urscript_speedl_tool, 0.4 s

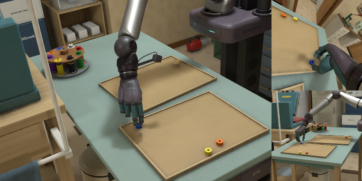R -58 673 963, 0 100 0, 6 0 -100, 29, tips 15 25 124, 24 69 125, 6 69 125, -10 40 66, -21 39 60. Base. Camera 1501, -5 51 86, 100 10 0

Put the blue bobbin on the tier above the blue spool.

speedl(in_tool([0.000, -0.004, 0.002, 0.01, 0.00, 0.00]), a=5)
rq_move(176)
set_thumb([0.000, 0.000, 0.000])
set_index([0.000, 0.000, 0.000])
set_middle([0.000, 0.000, 0.000])
set_ring([0.000, 0.000, 0.000])
set_little([0.000, 0.000, 0.000])
set_base([0.000, 0.000, 0.000])
